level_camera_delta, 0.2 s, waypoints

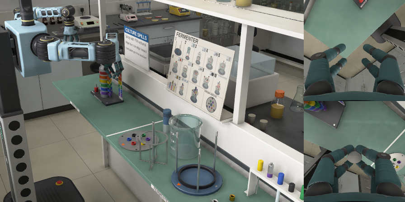R -209 700 1931, 1 100 0, 87 -1 -49, 4, tips 19 -9 131, 19 11 130, -19 11 130, -19 -10 130. L -504 639 2284, 1 100 0, -29 0 -96, 36, tips 18 26 131, 19 -26 131, -19 -25 131, -19 25 131. Base. Camera 925, 0 41 91, 100 0 0

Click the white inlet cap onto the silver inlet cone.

R475444554500500500496t500505498i500493497m500492497r500507497 L486477508500501503500i500499500m500500500r500500500 B500500500
